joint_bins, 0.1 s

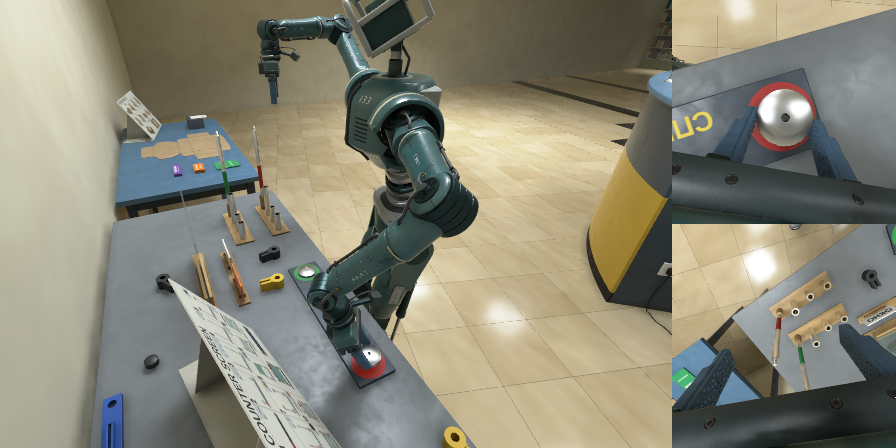R joints -18 131 36 107 -50 89 -144, 382 -291 477, 0 0 -100, 0 100 0, 110. L joints 68 87 -117 103 81 -69 10, 182 489 52, -44 7 -90, 17 99 0, 55. Torso joints 488. Base. Camera 308 999 721, -10 -85 -52, -99 11 0

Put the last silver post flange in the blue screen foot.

128 128 128 128 128 128 128 255 127 127 128 126 128 129 128 106 128 128 128 128
